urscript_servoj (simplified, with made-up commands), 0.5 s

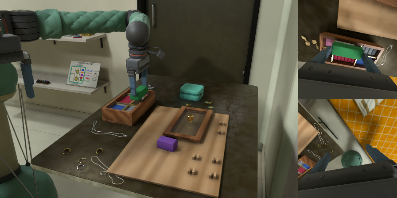R joints 99 34 -86 100 99 -97 67, 772 -67 247, 0 0 -100, 0 -100 0, 110. L joints 87 78 -86 122 89 -91 68, 612 448 97, 0 0 -100, 41 -91 0, 95. Torso joints 499. Camera 1320 -183 441, -67 64 -38, 70 72 -1
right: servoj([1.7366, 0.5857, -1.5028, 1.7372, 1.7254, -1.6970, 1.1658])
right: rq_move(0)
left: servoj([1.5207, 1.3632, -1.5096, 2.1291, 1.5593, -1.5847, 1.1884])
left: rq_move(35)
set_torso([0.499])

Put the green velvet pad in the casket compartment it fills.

right: servoj([1.7370, 0.5857, -1.5028, 1.7384, 1.7254, -1.6974, 1.1668])
left: servoj([1.5166, 1.3654, -1.5103, 2.1299, 1.5567, -1.5783, 1.1878])
left: rq_move(55)
